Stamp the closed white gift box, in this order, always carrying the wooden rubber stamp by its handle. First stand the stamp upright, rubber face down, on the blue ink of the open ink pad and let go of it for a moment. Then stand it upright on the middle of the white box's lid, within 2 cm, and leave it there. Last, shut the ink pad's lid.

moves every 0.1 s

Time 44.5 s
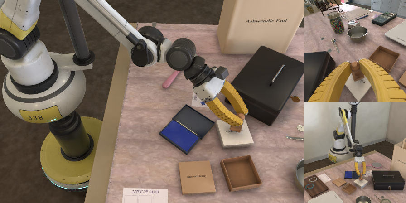C552 R561659355568559457447500415020e433560410

R502505500
hold
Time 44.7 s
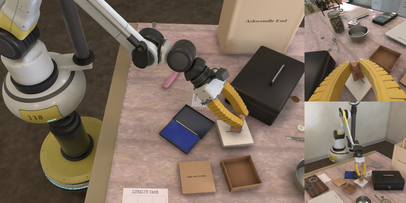C552 R562659355568559458447500415020e434561409

R500500500
hold
R500502500
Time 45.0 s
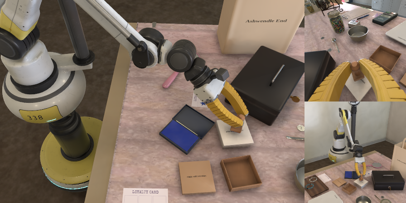C552 R561659355568559458447500415020e434561409

R500507500
R500510500
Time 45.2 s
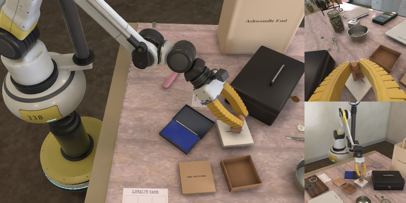C552 R561661355568559458447500415020e435561409

R500510500
R500507500
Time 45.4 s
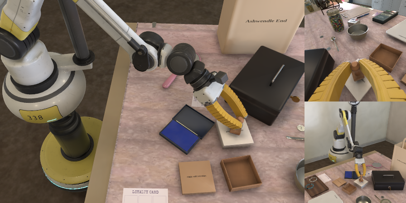C552 R562663355569559458447500415020e436562409

R500503500
hold
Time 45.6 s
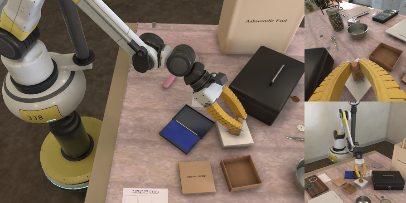C552 R561663355569559458447500415020e436563409

hold
R500501500500500500540
R500501500500500500540
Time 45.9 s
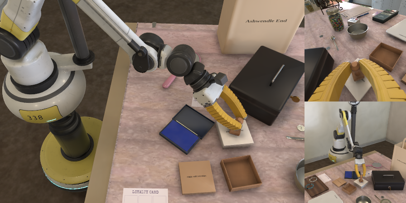C552 R561663355569559458447500415020e436563409

R500501500500500500540
R500500500500500500540
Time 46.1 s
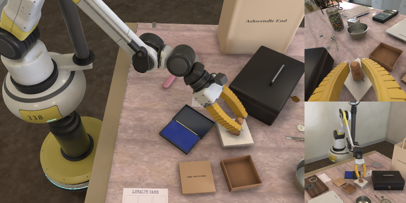C552 R561664355569559458447500415044e437563409

R500500500500500500534
hold
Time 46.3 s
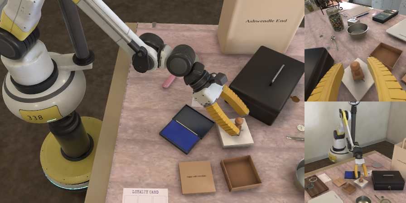C552 R561664355569559458447500415061e436563409

hold
hold
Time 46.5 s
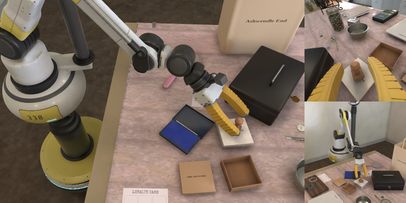C552 R561664355569559458447500415066e437563409

hold
hold
R497497502
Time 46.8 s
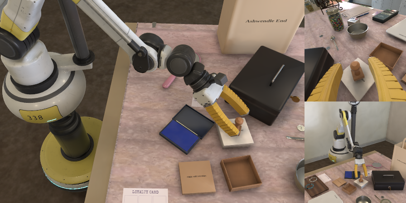C552 R561664355569559458447500415066e437563409

R491491506
R485487509503504501500
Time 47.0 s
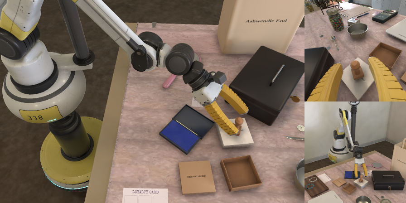C552 R560662356568559458447500415066e435561409

R482486510509510502500
R482490510514516504500
